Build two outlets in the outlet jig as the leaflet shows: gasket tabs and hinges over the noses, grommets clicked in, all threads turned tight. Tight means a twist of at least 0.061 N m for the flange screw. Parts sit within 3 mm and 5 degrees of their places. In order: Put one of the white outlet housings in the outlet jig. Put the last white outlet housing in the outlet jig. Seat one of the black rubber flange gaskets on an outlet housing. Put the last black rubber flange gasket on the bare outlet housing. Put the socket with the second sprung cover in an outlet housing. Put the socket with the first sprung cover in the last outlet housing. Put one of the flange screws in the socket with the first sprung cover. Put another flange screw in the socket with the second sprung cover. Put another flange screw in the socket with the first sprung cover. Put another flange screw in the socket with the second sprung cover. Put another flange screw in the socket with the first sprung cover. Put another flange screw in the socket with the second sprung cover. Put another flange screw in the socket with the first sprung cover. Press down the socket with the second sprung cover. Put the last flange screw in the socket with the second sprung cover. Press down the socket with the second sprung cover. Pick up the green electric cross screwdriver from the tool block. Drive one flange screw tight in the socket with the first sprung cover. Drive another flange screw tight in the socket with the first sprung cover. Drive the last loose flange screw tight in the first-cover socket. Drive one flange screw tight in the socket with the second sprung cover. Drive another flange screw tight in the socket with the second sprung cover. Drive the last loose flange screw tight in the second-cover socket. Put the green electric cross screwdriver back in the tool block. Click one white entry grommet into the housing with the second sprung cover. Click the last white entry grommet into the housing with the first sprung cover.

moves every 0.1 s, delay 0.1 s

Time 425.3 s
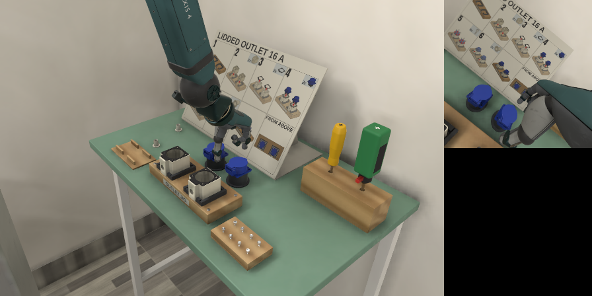C533 R514625446494600507577500564046t515505625i515588626m506543574e472493394

R500500499
hold
hold
Rt500498500i501503500m500500504
Rt500493500i504509500m499505522
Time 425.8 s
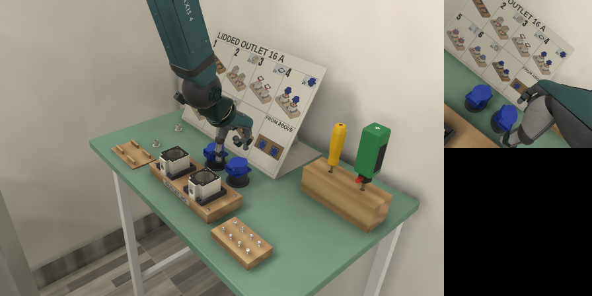C533 R515626446494600507577500564046t515505625i515588626m506543574e473494394

Rt500487499i506514499m499527543
Rt500485499i506514499m500552545
Ri505509499m501556528
Rt500494499m501534508
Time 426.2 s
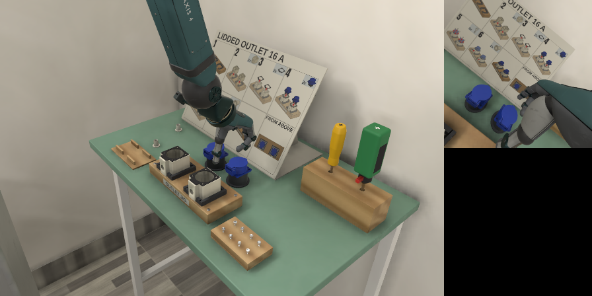C533 R515626446494600507577500564076t515493624i521602625m505566617e473494394

Rm501518500
hold
R500501501t500505501i500494501m500493500
R503505502t500512502i500487501m500488500
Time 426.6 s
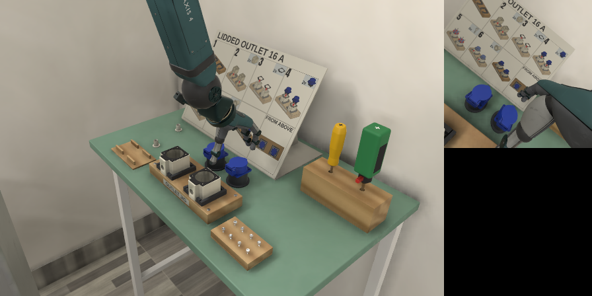C533 R515626446494600507577500564096t515488623i523605625m506605625e473494394

R506509504t500514501m500489500
R507510505t500513500m500490500
R506509504t500509500i501495499m500495500
R504505502i501497500m500495500
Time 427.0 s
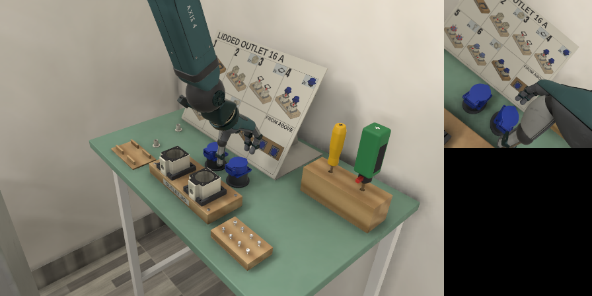C533 R517629448494600507577500564075t515502625i523591626m506592626e474498395

Rt500502500i500497500
Rt500504500i500501500
Rt500511499i499497500m500495499
R500501500t500502500i500499500m500498500
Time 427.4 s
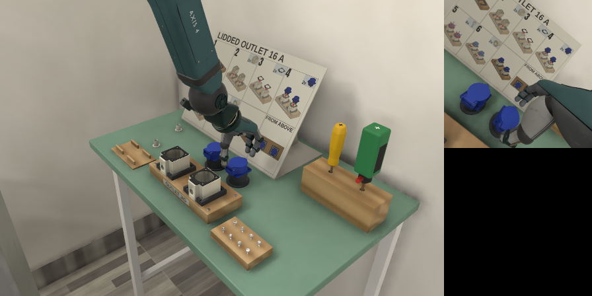C533 R518631449494600507577500564065t515508625i524589626m506587625e474500395

R500507500t500496500m500501500
R500514500
R500515501501501500500t500496500
R500512500
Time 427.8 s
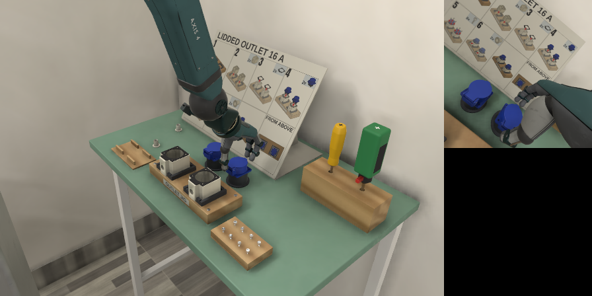C533 R518635449494600507577500564065t515507624i524587626m506587625e475502396

R500506500
hold
R500500500
hold
Rt500505500i500497500m500495500
hold
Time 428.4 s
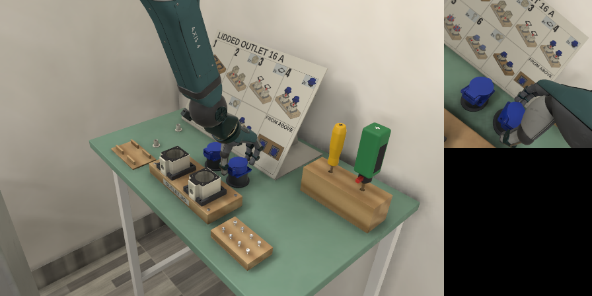C533 R518637449494599508578500563065t515507624i524587626m506587625e475506396

Ri500496500m500495500
Rt500504500i500496500m500495500
Rt500504500i500496500m500495500
Rt500504500i500496500m500495500
